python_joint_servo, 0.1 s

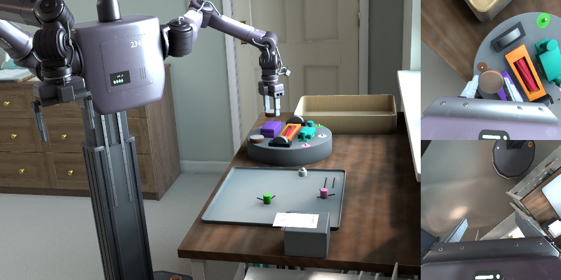R joints -10 134 22 118 -73 41 138, 399 -314 400, 0 0 -100, 0 100 0, 110. L joints 75 135 -107 92 -62 9 -47, 32 661 140, 0 0 -100, 100 -10 0, 55. Torso joints 758. Base. Camera 1628 -737 778, -78 53 -33, 58 81 -9
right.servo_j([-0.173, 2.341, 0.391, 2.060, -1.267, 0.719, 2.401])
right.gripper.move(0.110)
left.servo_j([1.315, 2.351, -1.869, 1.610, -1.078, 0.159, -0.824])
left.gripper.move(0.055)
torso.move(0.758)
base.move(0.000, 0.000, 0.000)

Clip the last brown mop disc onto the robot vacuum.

right.servo_j([-0.178, 2.341, 0.391, 2.060, -1.264, 0.715, 2.403])
left.servo_j([1.344, 2.336, -1.938, 1.521, -1.044, 0.181, -0.884])
left.gripper.move(0.045)
torso.move(0.759)
